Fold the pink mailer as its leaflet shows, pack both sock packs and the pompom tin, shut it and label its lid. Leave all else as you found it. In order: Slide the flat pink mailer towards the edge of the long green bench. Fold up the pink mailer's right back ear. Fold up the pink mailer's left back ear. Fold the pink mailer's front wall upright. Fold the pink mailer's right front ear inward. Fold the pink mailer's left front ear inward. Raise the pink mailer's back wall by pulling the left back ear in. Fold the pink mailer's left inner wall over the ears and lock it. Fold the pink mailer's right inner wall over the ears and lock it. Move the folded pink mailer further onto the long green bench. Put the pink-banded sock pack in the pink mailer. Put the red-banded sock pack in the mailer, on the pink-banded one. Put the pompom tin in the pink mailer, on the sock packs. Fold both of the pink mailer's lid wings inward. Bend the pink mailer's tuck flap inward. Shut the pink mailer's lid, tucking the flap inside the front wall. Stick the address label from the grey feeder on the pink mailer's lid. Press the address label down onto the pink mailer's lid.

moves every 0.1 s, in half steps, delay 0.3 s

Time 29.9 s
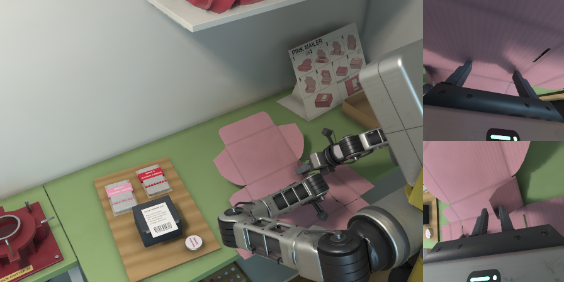C540 R572754514444576532578536551024e673691503 L555767486472586542417500445090e514711419

R497528484488496469500 L414468478529498462500
R501528484488496469500 L416468480529498462500
R503526484488496469500 L415468484529500462500
R501526484488496469500 L416478502531500462500
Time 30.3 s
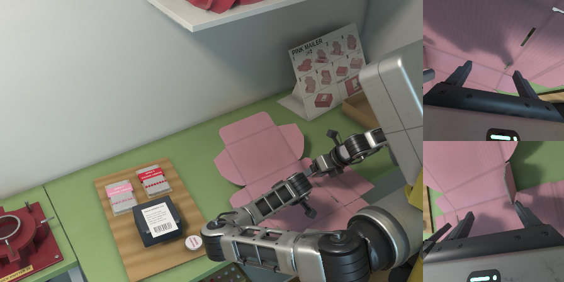C540 R578754507454584527581528551090e672688503 L545759483485584552419519445090e502709404

R501524484488494469500 L416490526531498462500
R501520488490496475500e452496501 L432498535526498468500
R501514492495498482500e466494500 L454500533519498479500
R502510494495498488500 L472504530513500485500e497488516
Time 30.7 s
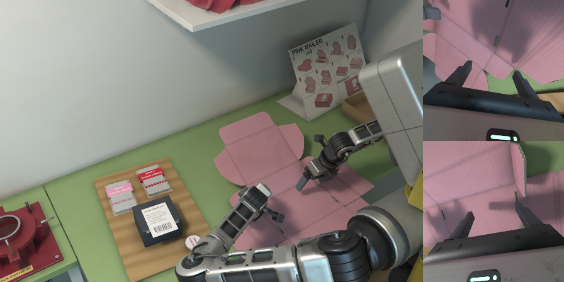C540 R578759504472594519584515552090e660687505 L529753480505574567428549451090e492703378

R502510494495498488500 L478506528511500485500e498486522
R502510494495498488500 L476506526511500485500e499494518
R502516494497498490500 L477504522511498489500e503506512
R500532496 L489502513e502506506
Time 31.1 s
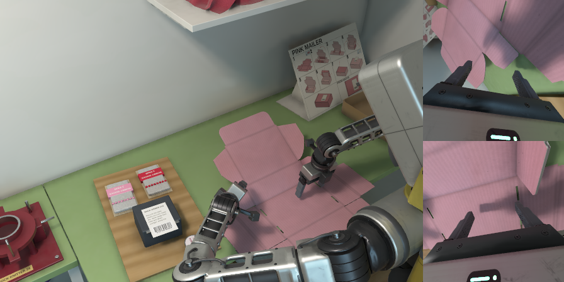C540 R578763501489599512584503554090e652686505 L515753487519558579442572462090e491701376

R500538498 L498502504502500498500e500500502
R500522500 Le500498500
hold
hold
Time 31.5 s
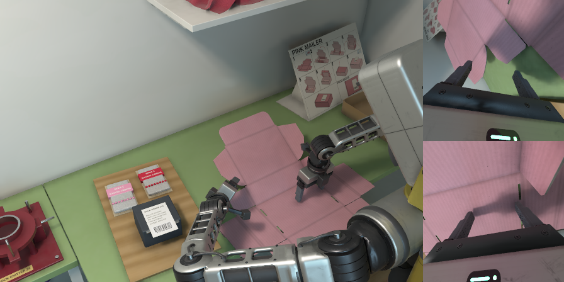C540 R578767500496599510584498555090e648688505 L511754492523550583448579467090e491701379

hold
hold
hold
hold
